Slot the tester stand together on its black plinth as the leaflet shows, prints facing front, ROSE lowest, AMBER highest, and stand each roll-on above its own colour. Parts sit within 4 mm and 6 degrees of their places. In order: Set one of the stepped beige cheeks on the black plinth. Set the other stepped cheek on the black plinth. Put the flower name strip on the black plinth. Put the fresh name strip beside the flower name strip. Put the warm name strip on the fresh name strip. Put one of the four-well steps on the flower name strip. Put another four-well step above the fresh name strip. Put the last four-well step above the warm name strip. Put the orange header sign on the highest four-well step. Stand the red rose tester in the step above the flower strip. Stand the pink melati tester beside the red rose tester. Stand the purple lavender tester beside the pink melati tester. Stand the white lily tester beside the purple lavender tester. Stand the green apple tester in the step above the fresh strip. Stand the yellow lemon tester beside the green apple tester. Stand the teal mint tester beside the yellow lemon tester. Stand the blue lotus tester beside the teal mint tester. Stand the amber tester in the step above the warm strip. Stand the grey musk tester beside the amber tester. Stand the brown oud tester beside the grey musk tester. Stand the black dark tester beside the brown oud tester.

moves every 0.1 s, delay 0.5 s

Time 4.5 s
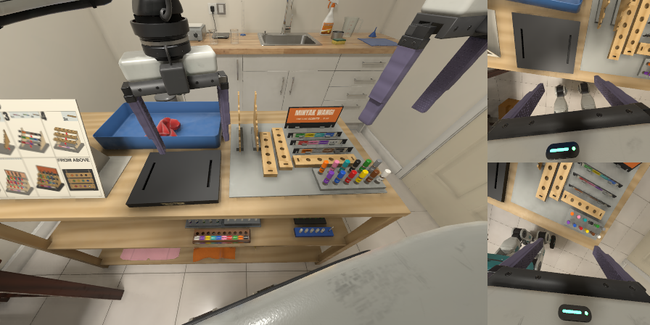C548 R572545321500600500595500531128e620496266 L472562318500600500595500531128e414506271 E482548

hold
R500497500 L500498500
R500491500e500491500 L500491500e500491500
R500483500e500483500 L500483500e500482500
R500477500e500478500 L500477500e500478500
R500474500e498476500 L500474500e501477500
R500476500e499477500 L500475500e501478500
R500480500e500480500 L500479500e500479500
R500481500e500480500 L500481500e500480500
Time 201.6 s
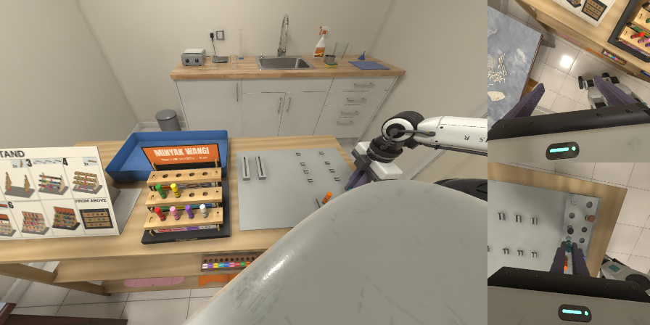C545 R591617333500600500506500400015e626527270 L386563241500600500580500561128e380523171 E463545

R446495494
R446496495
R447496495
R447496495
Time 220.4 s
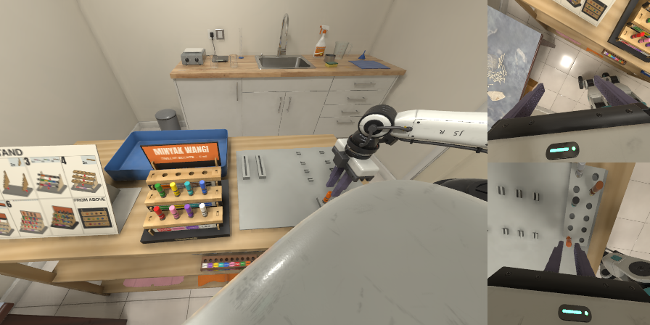C545 R575618332500600500507500400028e625529280 L386562241500600500580500561128e380523171 E463545

R500513500501500500500
R500506500e501503499
R500502499
hold
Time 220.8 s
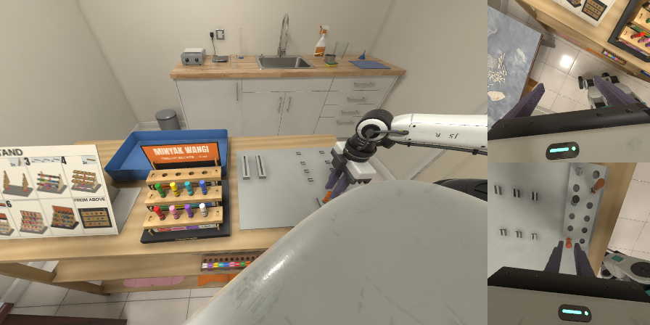C545 R575622332500600500506500400028e624529282 L386562241500600500580500561128e380523171 E463545

hold
R500500500500500500472
hold
hold
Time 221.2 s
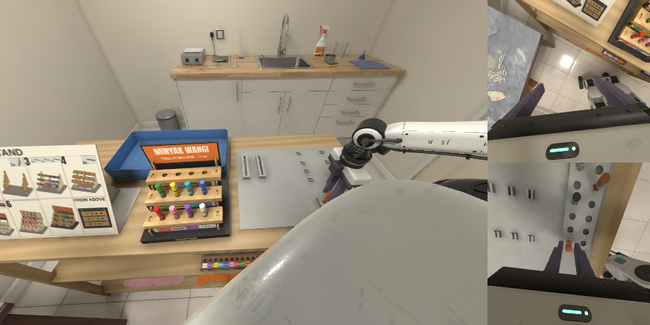C545 R575626332500600500506500400028e624530283 L386562241500600500580500561128e380523171 E463545

hold
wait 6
R500498500
R500490500
R499480500
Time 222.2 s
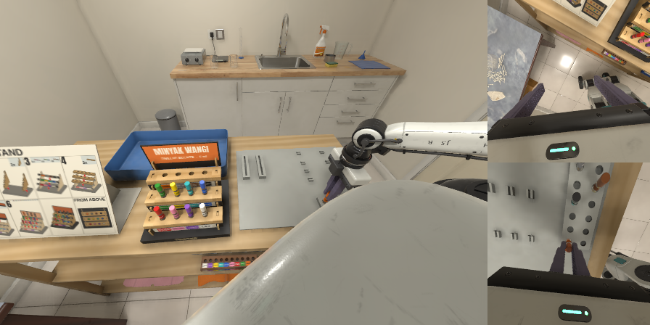C545 R575626332500600500506500400015e624530283 L386562241500600500580500561128e380523171 E463545

R493473500
R484470501
R469474502
R455481502
R449484502
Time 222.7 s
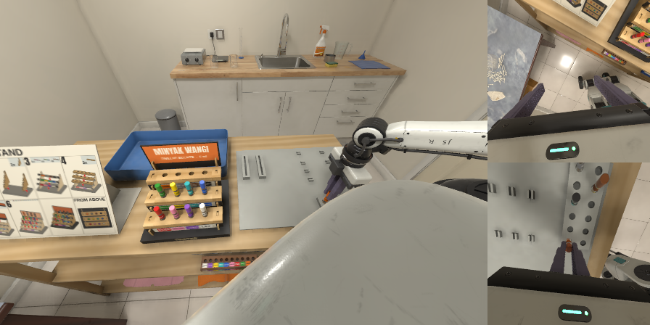C545 R575623332500600501506501400015e625530281 L386562241500600500580500561128e380523171 E463545

R447484502
R447484503
R447484503
R447484502
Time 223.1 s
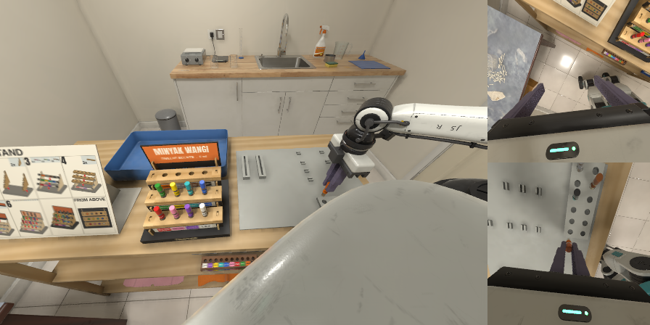C545 R565611332500600501506501400015e622531289 L386562241500600500580500561128e380523171 E463545

R447483502500499500500
R447483502e453504540 Le500500501
R447484503
R447484503
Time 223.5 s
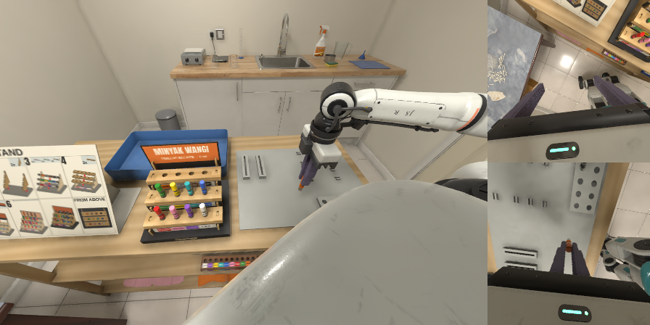C545 R542604333501600500506500400015e610537310 L386562241500600500580500561128e380523171 E463545

R447484502
R447484502
R446485502
R446488502500499501500
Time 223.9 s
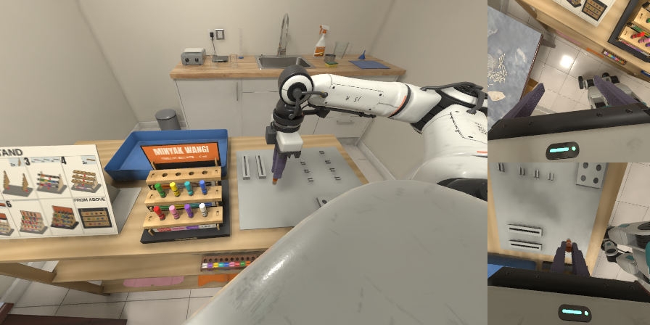C545 R518597334501600500507500400015e589540329 L386562241500600500580500561128e380523171 E463545

R446491503
R445495503
R444497503
R444498503
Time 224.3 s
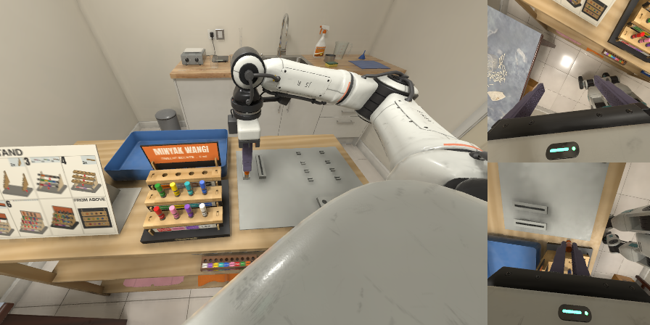C545 R495590335501600500507500400015e564539338 L386562241500600500580500561128e380523171 E463545

R445499503
R445498504
R446497504
R453499503
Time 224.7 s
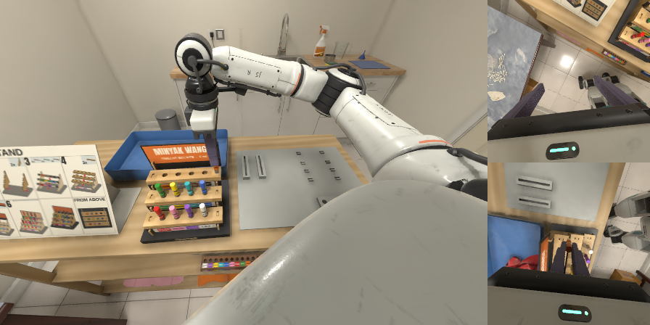C545 R471586336501600499508499400015e540537338 L386562241500600500580500561128e380523171 E463545

R463503503
R478510503
R490516503501499501500
R497513503
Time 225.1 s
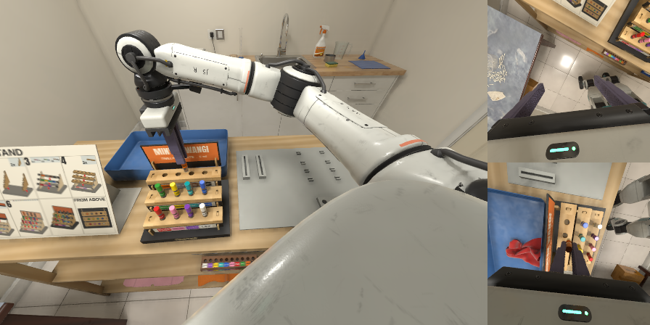C545 R447585337501600499508499400015e516533331 L386562241500600500580500561128e380523171 E463545

R500505502
hold
hold
hold
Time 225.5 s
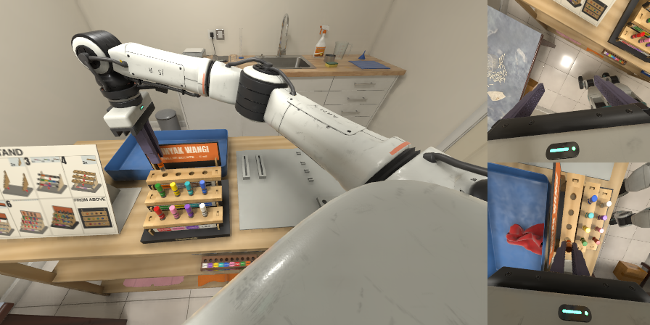C545 R433588337501600500508500400015e506534325 L386562241500600500580500561128e380523171 E463545

hold
hold
R500501500
R500503501500500501500
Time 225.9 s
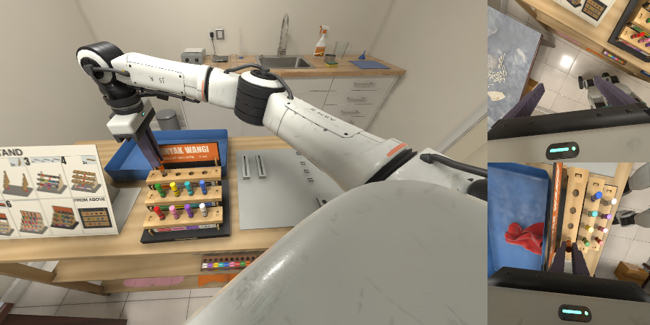C545 R433590337500600500509500400015e506534325 L386562241500600500580500561128e380523171 E463545

R500505501
R500505500
R500505500
R500505500
R500506500
R500506500
R500505500
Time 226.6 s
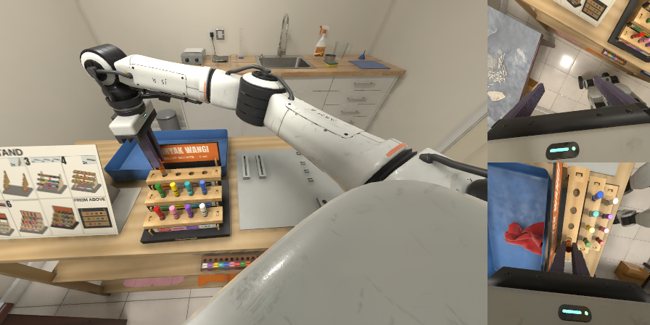C545 R433592338500600500508500400015e506535326 L386562241500600500580500561128e380523171 E463545

R500505499
R500504499
R500502500
hold
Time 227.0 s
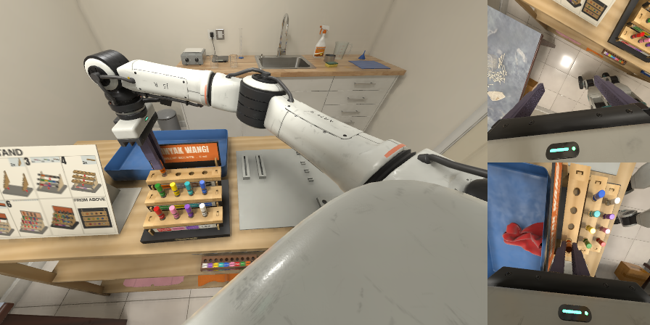C545 R433594338500600500509500400015e507537326 L386562241500600500580500561128e380523171 E463545

hold
R500502500500500500510
hold
hold
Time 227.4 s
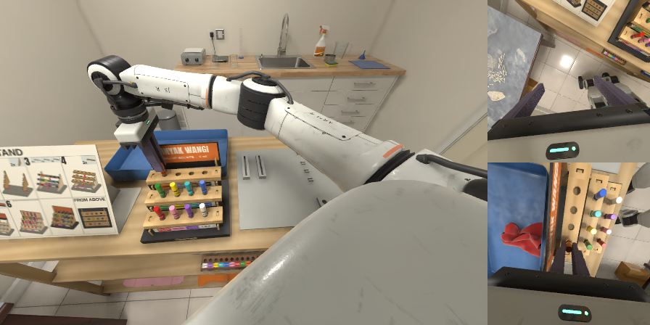C545 R433596338499600500509500400015e507537326 L386562241500600500580500561128e380523171 E463545

hold
R500494500
R500485500
R502477500
R506474499
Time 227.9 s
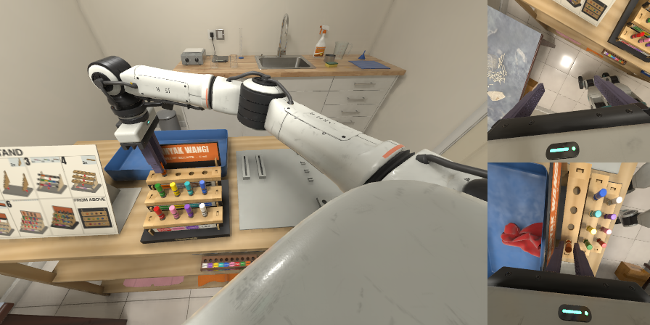C545 R433596338500600500509500400025e507538326 L386562241500600500580500561128e380523171 E463545

R517479498
R532492496
R544502496500500500503
R551506496
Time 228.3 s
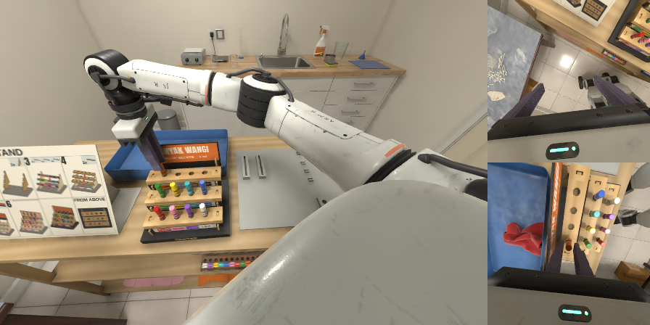C545 R433590338499600500509500400025e507535326 L386562241500600500580500561128e380523171 E463545

R554507495
R555508495
R555508496
R555509497
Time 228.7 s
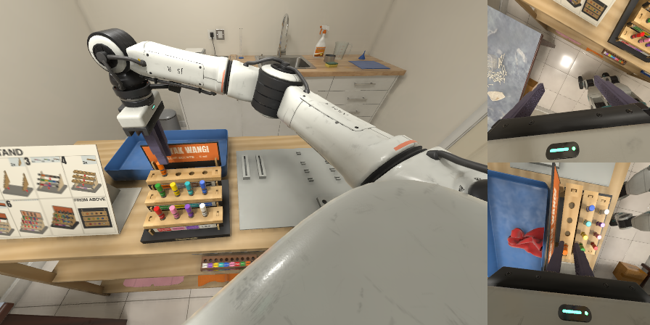C545 R446586336499600501509501400025e520534333 L386562241500600500580500561128e380523171 E463545

R555510498499501498500
R555510498
R554510498
R555510498e554499487
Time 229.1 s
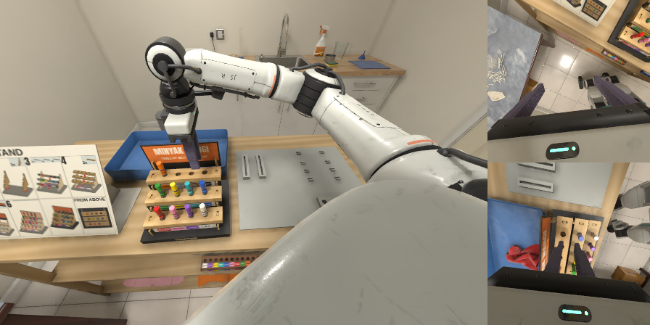C545 R469589335498600501509501400028e543538339 L386562241500600500580500561128e380523171 E463545

R555510498
R554509499
R554509499
R554509499
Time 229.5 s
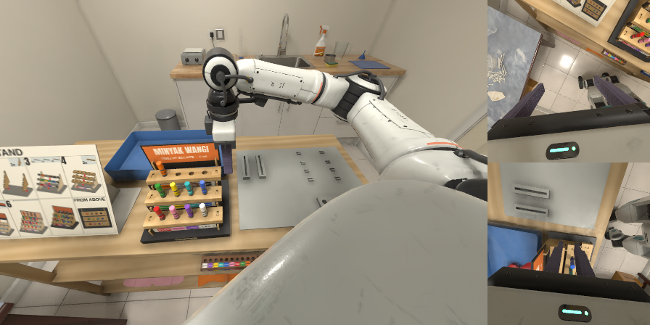C545 R493593334499600501508501400028e567541337 L386562241500600500580500561128e380523171 E463545

R554509500
R554509500
R554509500
R553509500
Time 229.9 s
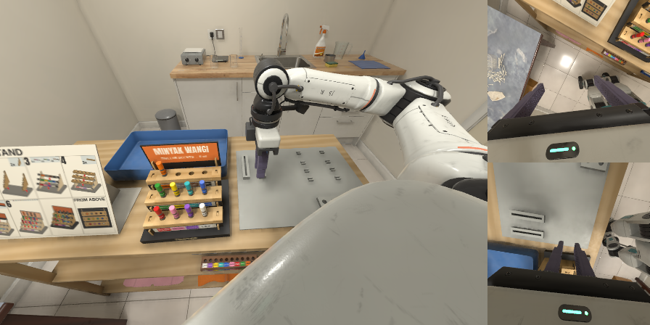C545 R517597333500600501508501400028e591540327 L386562241500600500580500561128e380523171 E463545

R553509500
R554509500e525492451
R554509501
R553509501500501500500
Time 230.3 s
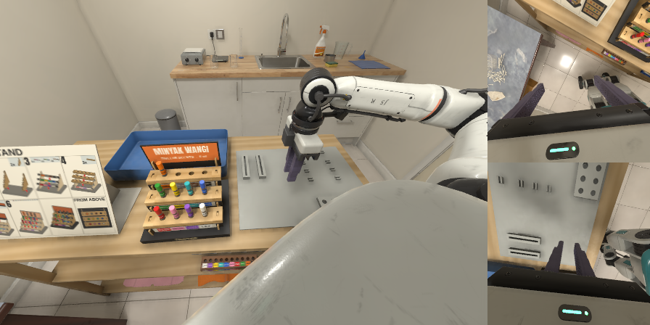C545 R541601333500600500508500400028e612536308 L386562241500600500580500561128e380523171 E463545

R554509501
R554508501
R554507501e504496469
R554506501e503500472
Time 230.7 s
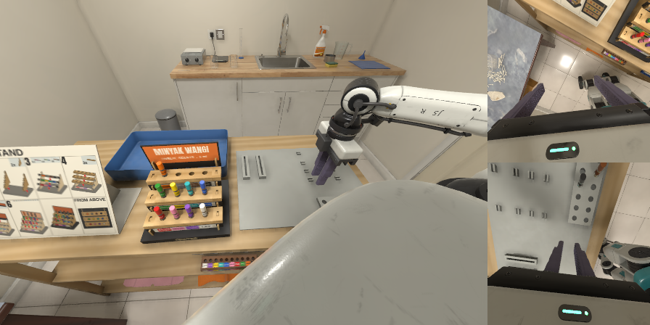C545 R564605334499600500508500400028e623533287 L386562241500600500580500561128e380523171 E463545

R554506501
R554506501
R550507501
R543508501e500502495
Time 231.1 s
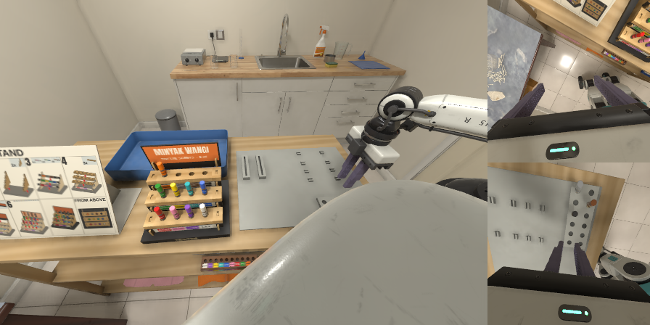C545 R588609334499600500507500400028e627529270 L386562241500600500580500561128e380523171 E463545

R530511501e500505499
R515516501e501505501
R506515500e500503504
R501508501e500501502
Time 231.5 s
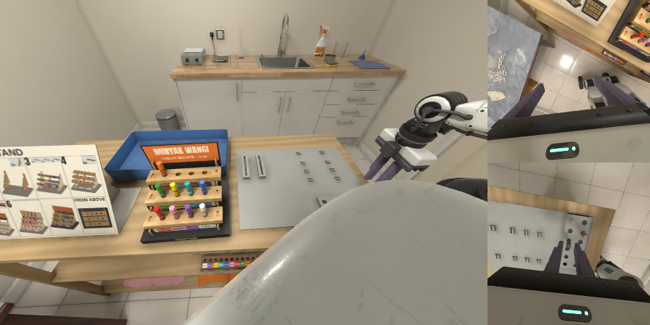C545 R611611335499600500507500400028e627529263 L386562241500600500580500561128e380523171 E463545

R500502500
hold
hold
hold
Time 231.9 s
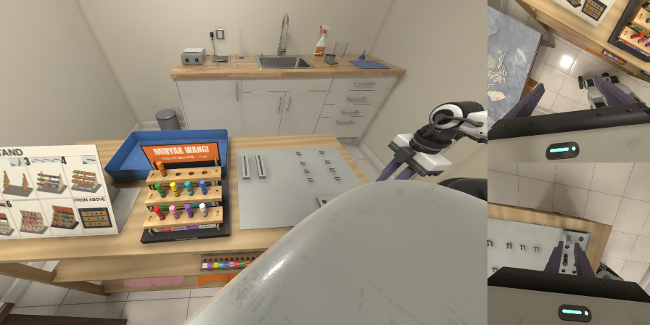C545 R620617335499600500507500400028e627531263 L386562241500600500580500561128e380523171 E463545

R500500500
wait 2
R500506500
R500513500
R500517500
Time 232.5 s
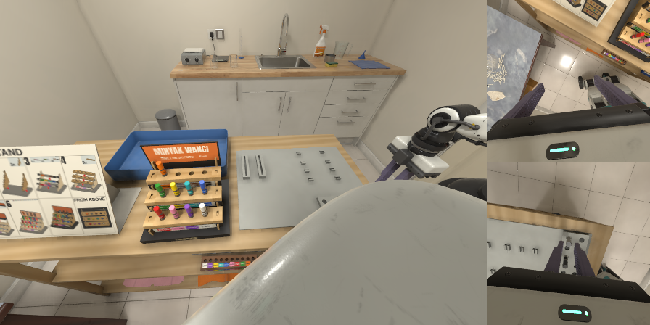C545 R620618335500600500507500400028e627531262 L386562241500600500580500561128e380523171 E463545

R500517500500501500500
R500513500
R500507500
R500503500
hold
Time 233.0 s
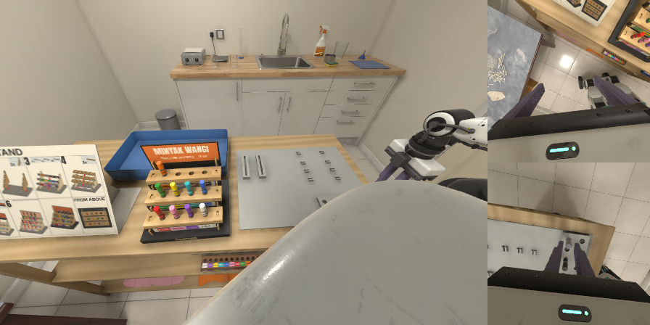C545 R620622335500600500507500400028e627531264 L386562241500600500580500561128e380523171 E463545

hold
R500499500500500500472
hold
hold
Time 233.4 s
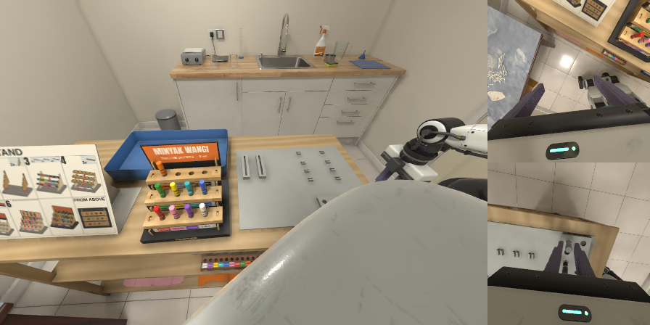C545 R620626335500600500506500400028e627532265 L386562241500600500580500561128e380523171 E463545

hold
hold
hold
R500499500
R500491500
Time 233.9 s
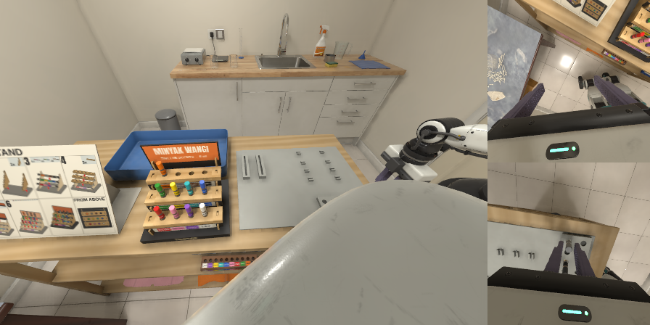C545 R620626335500600500506500400028e627532265 L386562241500600500580500561128e380523171 E463545

R499480500e500498495
R493468500e500497492
R484460500e499492496
R472462500e499492500
R460468501e499495507
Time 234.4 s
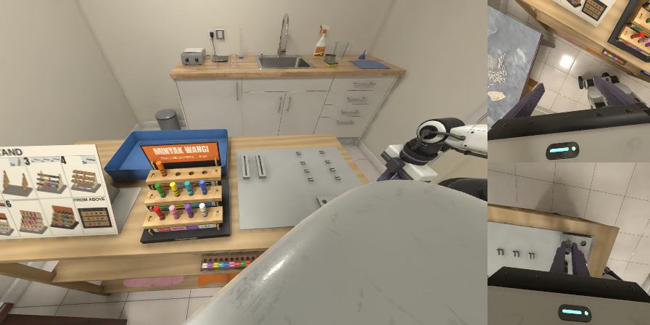C545 R620625335500600500506500400015e627531264 L386562241500600500580500561128e380523171 E463545

R452476502499499500500e499496515
R448483501e499500520
R446489501
R446492502
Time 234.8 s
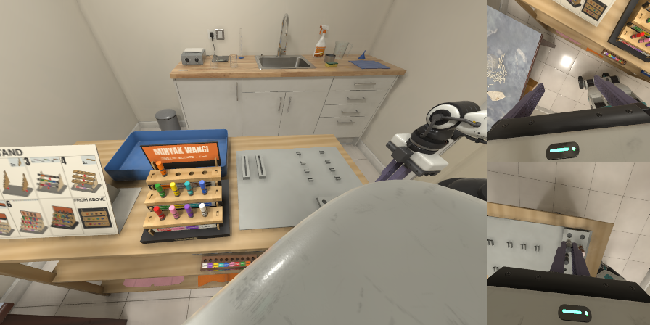C545 R615611335500600500506500400015e627529262 L386562241500600500580500561128e380523171 E463545

R446493501
R446493501
R446493502
R446493502
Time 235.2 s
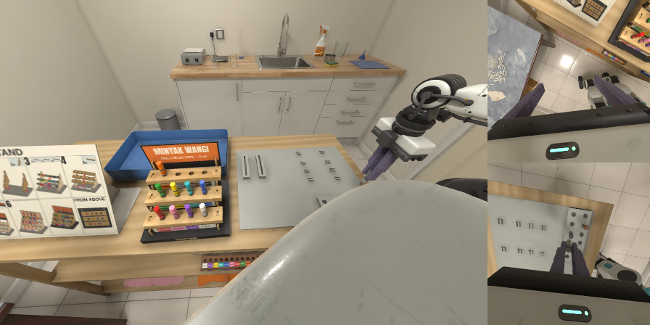C545 R594601335501600500507500400015e627528270 L386562241500600500580500561128e380523171 E463545

R446493501
R446492501
R446492502
R446493502500499501500
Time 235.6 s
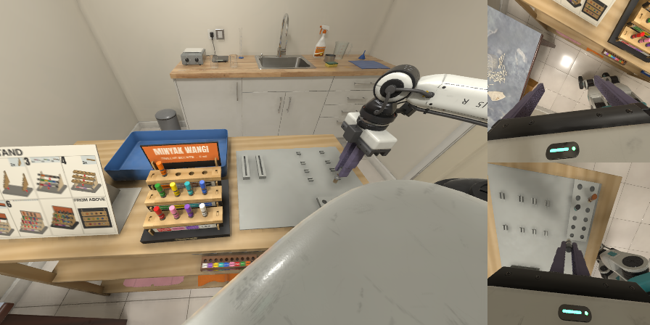C545 R570598336501600500507500400015e623530287 L386562241500600500580500561128e380523171 E463545

R446493502
R446493502e453510543
R445493501
R445492501
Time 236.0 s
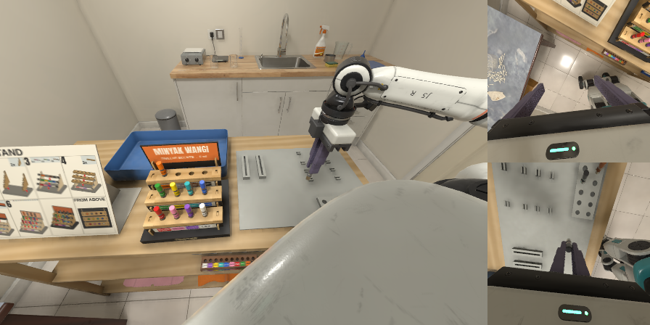C545 R546594336501600500507500400015e612536308 L386562241500600500580500561128e380523171 E463545

R446492501
R446493502
R446494502e447491517
R446494501e450482512 Le500500500
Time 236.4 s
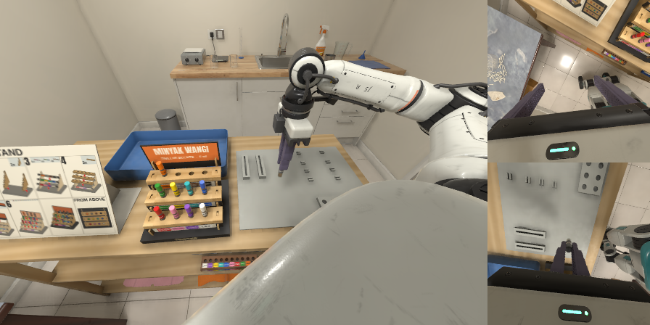C545 R522591337500600499508499400015e592540327 L386562241500600500580500561128e380523171 E463545

R446494501501499501500e451481507 Le500499500
R446496501e450489504
R445498502e450495500
R445499502e449496496
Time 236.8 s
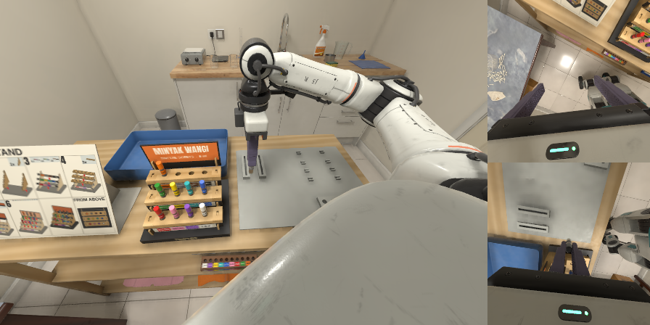C545 R498588337500600499508499400015e567540337 L386562241500600500580500561128e380523171 E463545

R446499502e450496492
R448497502
R455499502
R465502502
